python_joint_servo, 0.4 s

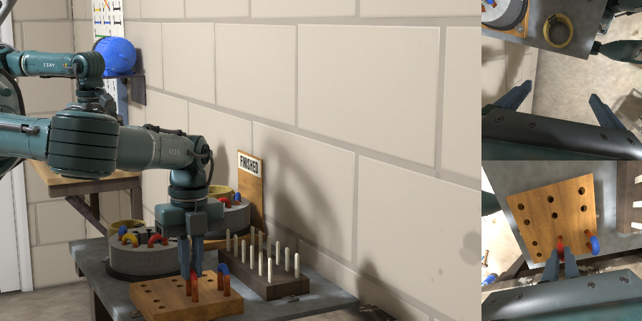R joints 98 70 -111 118 87 -78 138, 386 -309 931, 0 0 -100, 100 1 0, 11. L joints 118 69 -108 128 -78 90 -32, 348 269 1047, 2 1 -100, -100 0 -2, 110. Torso joints 418. Base. Camera -1 -1438 1367, 39 90 -20, 92 -40 -2
right.servo_j([1.719, 1.216, -1.930, 2.057, 1.511, -1.353, 2.401])
right.gripper.move(0.011)
left.servo_j([2.059, 1.196, -1.889, 2.233, -1.366, 1.572, -0.560])
left.gripper.move(0.110)
torso.move(0.418)
base.move(0.000, 0.000, 0.000)

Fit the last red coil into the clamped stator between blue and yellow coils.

right.servo_j([1.747, 1.225, -1.906, 2.066, 1.541, -1.395, 2.397])
right.gripper.move(0.000)
